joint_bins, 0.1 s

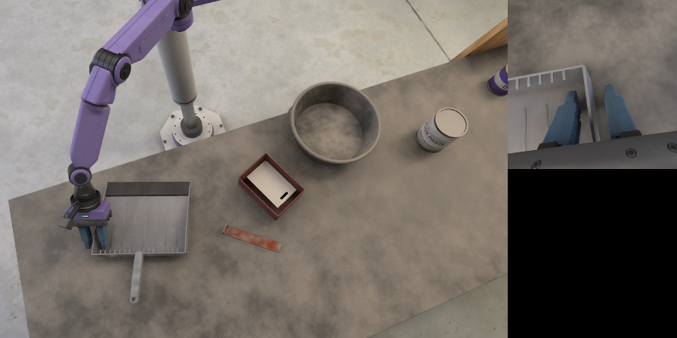R joints -9 54 74 52 -133 -22 -64, 638 -387 872, 62 -22 -75, -33 -94 0, 32. Camera 899 -91 1848, -30 18 -94, 36 93 6

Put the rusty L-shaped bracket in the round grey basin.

127 130 120 134 126 127 130 87
